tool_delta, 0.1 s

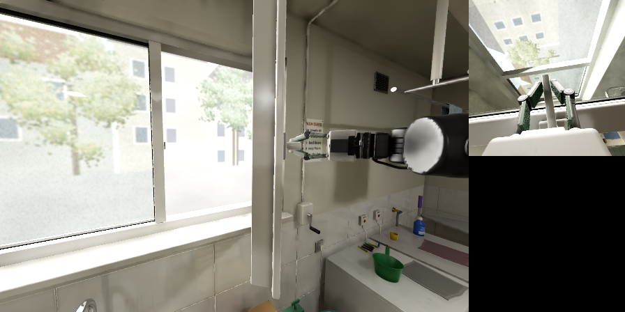R 187 3 490, -74 0 67, 1 100 0, 18. Base. Head 13 4. Camera 1721, 0 7 100, 100 0 0

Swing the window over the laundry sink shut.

R493499510501502501482 E501500
